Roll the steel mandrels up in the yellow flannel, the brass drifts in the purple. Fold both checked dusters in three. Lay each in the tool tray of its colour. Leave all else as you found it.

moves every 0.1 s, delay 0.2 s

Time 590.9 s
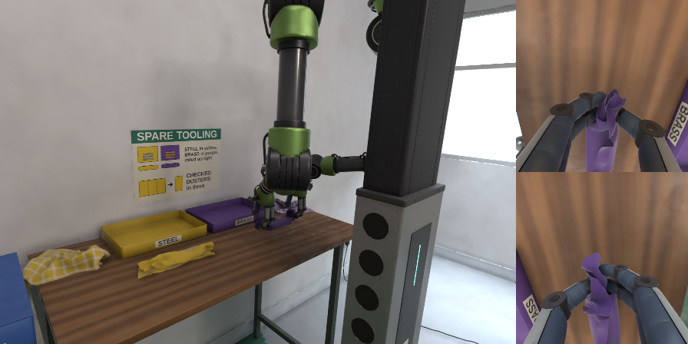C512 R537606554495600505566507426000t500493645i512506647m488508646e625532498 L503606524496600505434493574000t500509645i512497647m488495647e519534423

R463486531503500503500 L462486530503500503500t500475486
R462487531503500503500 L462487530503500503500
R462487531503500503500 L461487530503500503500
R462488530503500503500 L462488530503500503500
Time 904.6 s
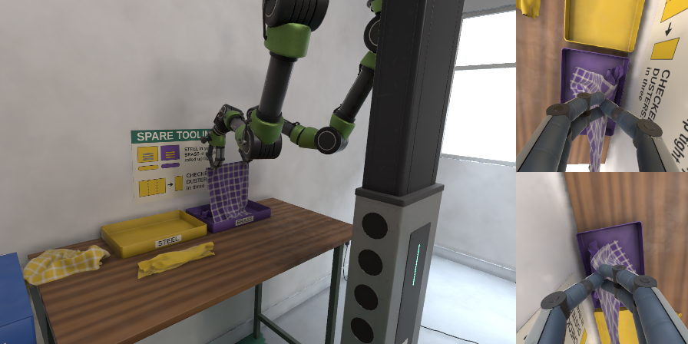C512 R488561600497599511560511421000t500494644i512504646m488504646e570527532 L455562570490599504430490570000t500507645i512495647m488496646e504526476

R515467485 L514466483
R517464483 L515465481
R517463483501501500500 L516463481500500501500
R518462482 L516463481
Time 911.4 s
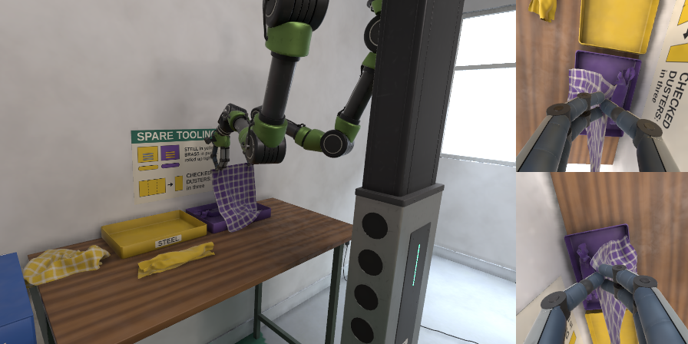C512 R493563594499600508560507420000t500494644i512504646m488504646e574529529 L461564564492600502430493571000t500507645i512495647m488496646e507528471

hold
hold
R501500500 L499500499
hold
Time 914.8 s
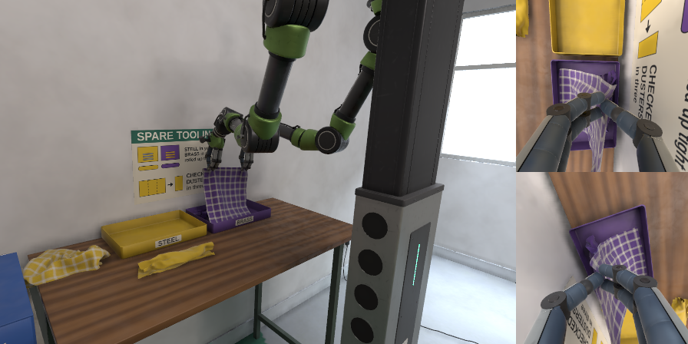C512 R486570602489599503550508414000t500494644i512504646m488504646e571527533 L451566576481598497439491579000t500507645i512495647m488496646e502522483

R497502500503496496500 L500510493503495496500
R497504499504495496500 L500513491504494496500
R498505499504495496500 L501514491504494496500
R499507497503495496500 L502515489503495497500
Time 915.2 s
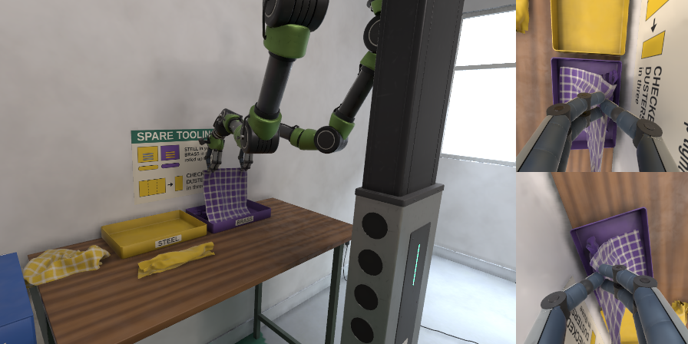C512 R485571602491600504553508415000t500494644i512504646m488504646e569526534 L451568574484599498436491576000t500507645i512495647m488496646e502523481

R500509496503496497500 L503516489503496497500
R502512493503496497500 L504516488502497498500
R504515490503497497500 L504517487502497498500
R506517488502497498500 L506517486
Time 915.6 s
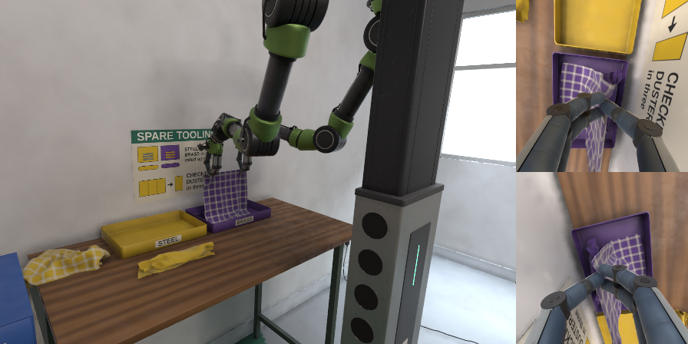C512 R485573601495600507558509419000t500494644i512504646m488504646e569527533 L452573572488599501431491572000t500507645i512495647m488496646e503525477

R507517488 L507517486501498499500
R509516488501498499500 L508516486501498499500
R510515488 L509516486
R510513488 L509514486501498500500
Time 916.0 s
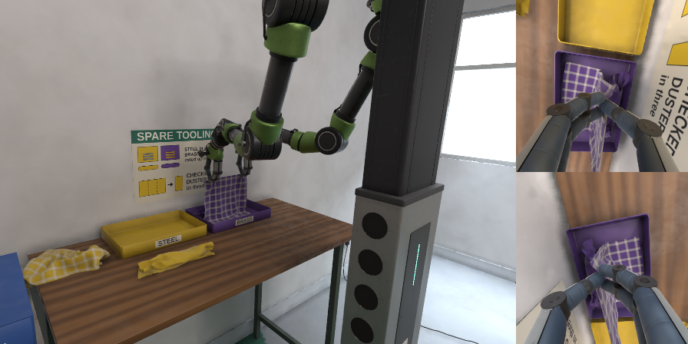C512 R486578598497600509560509421000t500494644i512504646m488504646e571528531 L453579568490599502430491570000t500507645i512495647m488496646e505527473

R511513488 L510514485
R511513488501499500500 L511513485
R511513488 L511514485500499500500
R511513488 L511514486
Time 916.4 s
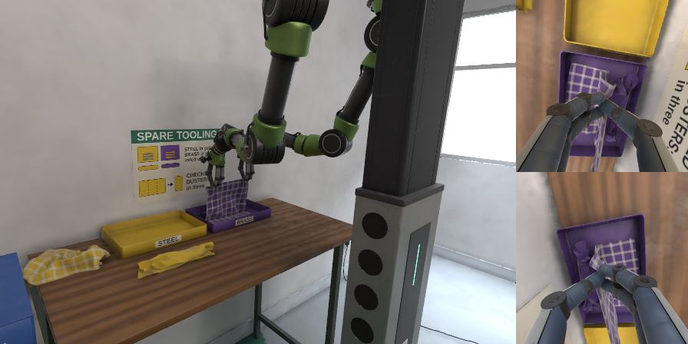C512 R489583594497600509561509421000t500494644i512504646m488504646e575530528 L456583564490599503428491569000t500507645i512495647m488496646e507529469

R511513489 L511515486
R511514489 L511515487
R511514490 L511515487
R510513490 L510513488
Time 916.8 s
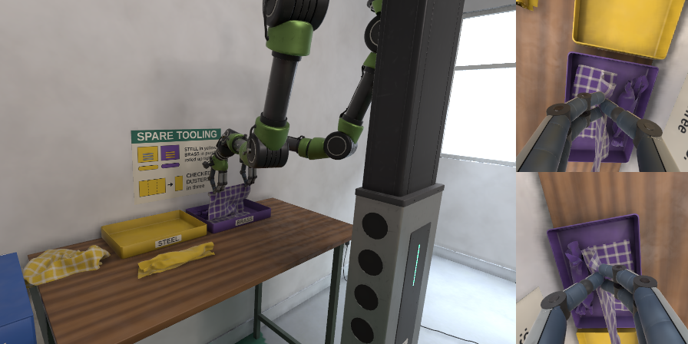C512 R492587591497599510562510422000t500494644i512504646m488504646e578531525 L460588560490599503428491569000t500507645i512495647m488496646e509531464

R510511491 L509511489500499500500
R508508493 L507509491
R506506495 L505507493
hold
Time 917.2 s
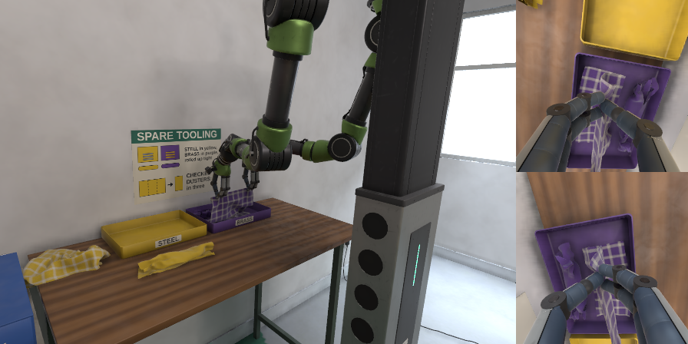C512 R494591587497599510562510422000t500494644i512504646m488504646e581532523 L463592556490599503428491568000t500507645i512495647m488496646e511532461

hold
hold
hold
hold
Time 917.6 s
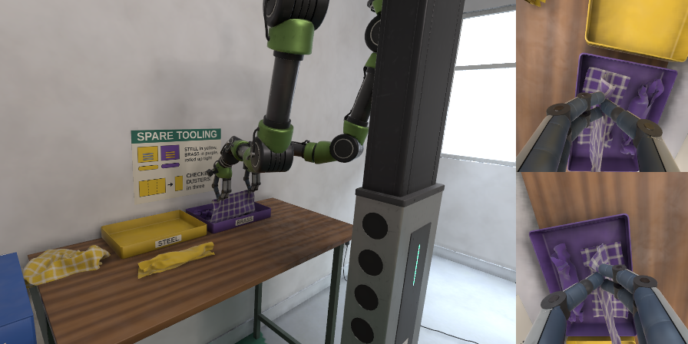C512 R495592587497599510562510422000t500494644i512504646m488504646e582532522 L464593556491599503427491568000t500507645i512495647m488496646e511532460

hold
R503502498 L502502497
R505504496 L503505495
R507508493 L505509492499501500500
R509510491 L507511490
R510512490 L508513488
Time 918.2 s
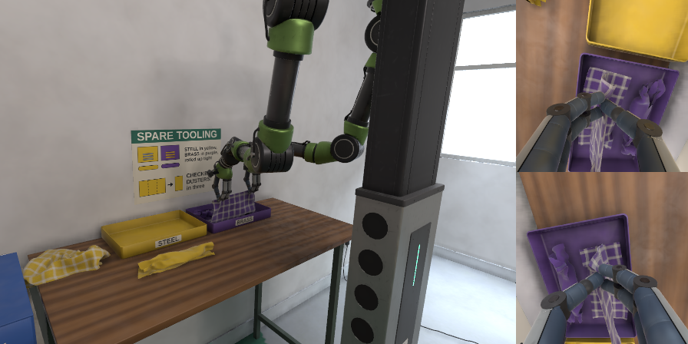C512 R496594585497599510562510422000t500494644i512504646m488504646e583533522 L465595554491600503428491569000t500507645i512495647m488496646e511532460

R511513489500501500500 L509513488
R511514489 L509514488
R511514489 L510514488
R510514490 L509514489
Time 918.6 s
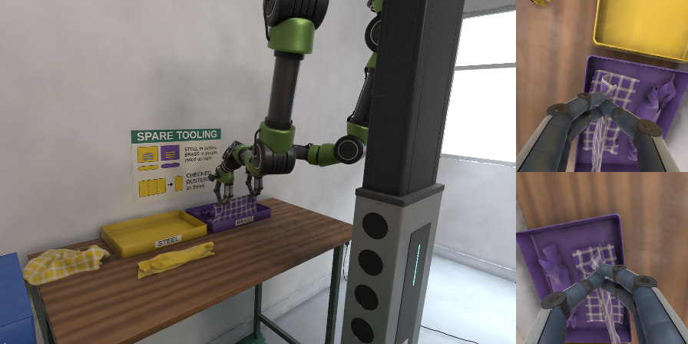C512 R499598582497599510561510422000t500494644i512504646m488504646e586534520 L467599551491600503428491569000t500507645i512495647m488496646e513533457

R508513493 L507513492
R502511499 L501511498
R496509506 L495509504
R490507511 L490508509
